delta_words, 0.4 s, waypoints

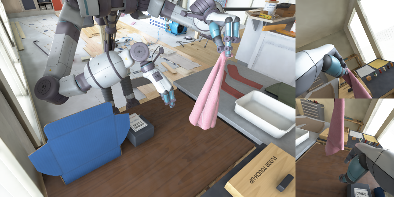R 105 519 656, 27 95 13, 44 -1 -90, 30, tips 21 23 154, 22 93 155, 9 54 92. L 279 246 585, 12 78 -62, -36 61 70, 0, tips 21 -50 154, 25 -68 156, 9 -56 78. Base. Camera 736, 2 61 79, 100 -3 0

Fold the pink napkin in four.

R right 5 down 5 away 3 tipnear 4 ccw 5 tipleft 7 open 1i499500500m500500499 L left 2 down 1 near 5 ccw 11 open 1t501488496i502513496m500500500 B500500500
